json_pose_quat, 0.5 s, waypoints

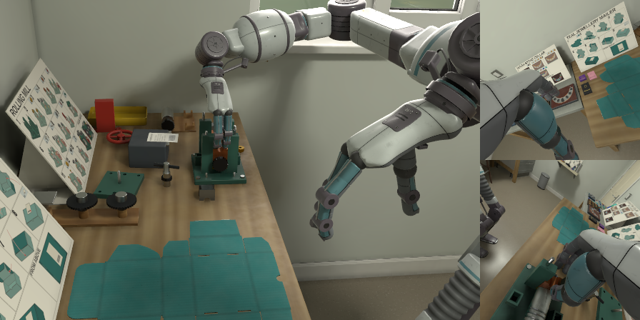R 520 -554 125, 1 -1 -100, 21 98 0, 34, tips 22 31 153, 34 85 155, 9 86 154. L 564 209 372, 0 0 -100, -100 0 0, 119, tips 21 13 152, 30 -130 154, 6 -130 154. Base. Camera 952 702 758, -33 -82 -47, -94 34 5
{"right": {"position": [0.520, -0.554, 0.125], "rotation": [0.004, 0.106, 0.994, -0.002], "gripper": 0.034, "thumb": [0.022, 0.031, 0.153], "index": [0.034, 0.085, 0.155], "middle": [0.009, 0.086, 0.154]}, "left": {"position": [0.564, 0.209, 0.372], "rotation": [0.000, -0.707, 0.707, 0.000], "gripper": 0.119, "thumb": [0.021, 0.013, 0.152], "index": [0.030, -0.130, 0.154], "middle": [0.006, -0.130, 0.154]}, "base": [0.000, 0.000, 0.000]}

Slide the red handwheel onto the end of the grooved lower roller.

{"right": {"position": [0.520, -0.554, 0.201], "rotation": [0.003, 0.106, 0.994, -0.002], "thumb": [0.021, 0.031, 0.153]}, "left": {"position": [0.564, 0.210, 0.372]}}
